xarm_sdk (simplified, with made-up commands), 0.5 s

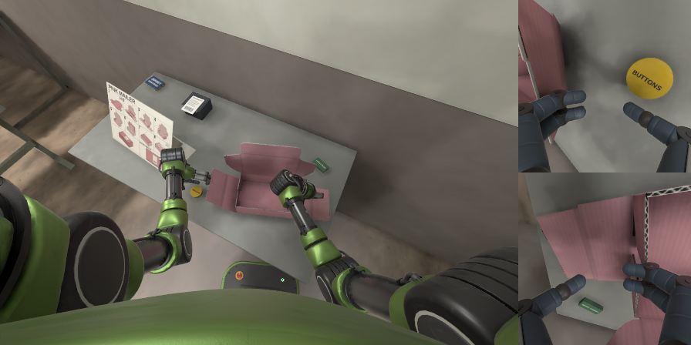R 464 -158 67, 20 -19 -96, 7 98 -18, 46, tips 0 -32 129, 12 30 130, -12 31 131. L 496 297 53, 3 -54 -84, 5 84 -54, 46, tips 0 32 129, 12 -31 130, -12 -31 130. Base. Camera 94 8 971, 46 4 -89, 9 -100 0
right.set_servo_cartesian([464.2, -157.5, 67.3, -169.6, 12.0, 178.2])
right.set_gripper_position(309)
right.move_thumb(0.0, -32.4, 129.3)
right.move_index(11.5, 30.4, 130.0)
right.move_middle(-11.5, 30.9, 130.9)
left.set_servo_cartesian([495.9, 296.8, 53.2, -147.2, 3.0, 178.9])
left.set_gripper_position(311)
left.move_thumb(0.0, 32.3, 129.3)
left.move_index(11.5, -31.0, 130.4)
left.move_middle(-11.5, -30.9, 130.4)
base.move(0.0, 0.0, 0.0)

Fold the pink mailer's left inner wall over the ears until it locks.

right.set_servo_cartesian([462.5, -159.6, 59.0, -168.1, 11.7, 178.6])
right.set_gripper_position(329)
right.move_thumb(0.0, -32.4, 129.2)
right.move_index(11.5, 31.2, 131.7)
right.move_middle(-11.5, 35.6, 134.3)
left.set_servo_cartesian([479.8, 203.0, 105.2, -151.9, 3.0, 179.3])
left.set_gripper_position(312)
left.move_thumb(0.0, 32.0, 129.3)
left.move_index(11.5, -31.0, 130.3)
left.move_middle(-11.5, -31.0, 130.3)
base.move(0.1, 0.0, 0.0)
